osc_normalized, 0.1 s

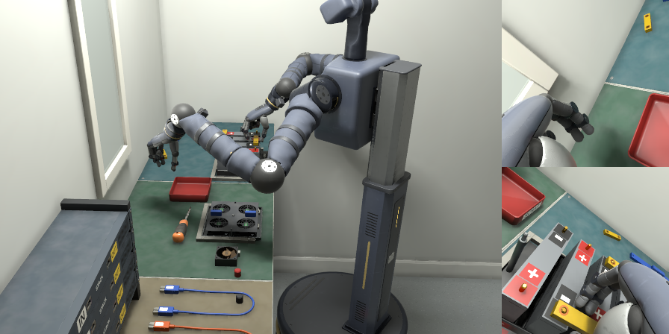R 366 118 111, -1 3 -100, 82 57 1, 27, tips 15 26 125, 23 68 125, 7 67 125, -10 41 60, -22 40 54. L 400 531 150, 0 0 -100, -100 0 0, 42, tips 15 -19 124, 24 -75 126, 6 -75 125, -10 -41 66, -21 -39 59. Base. Camera -726 1514 874, 56 -70 -45, -78 -63 0

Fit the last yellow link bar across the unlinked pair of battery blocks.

[0.000, 0.000, 0.006, 0.000, 0.000, 0.000, 0.45, 0.000, 0.000, 0.000, 0.000, -0.012, 0.000, 0.000, 0.000, 0.000, 0.000, 0.000, 0.000, 0.000, 0.000, 0.000, 0.000, 0.000, 0.000, 0.000, 0.000, 0.000, 0.12, 0.000, 0.000, 0.000, 0.000, 0.000, 0.000, 0.000, 0.000, 0.000, 0.000, 0.000, 0.000, 0.000, 0.000, 0.000, 0.000, 0.000, 0.000]
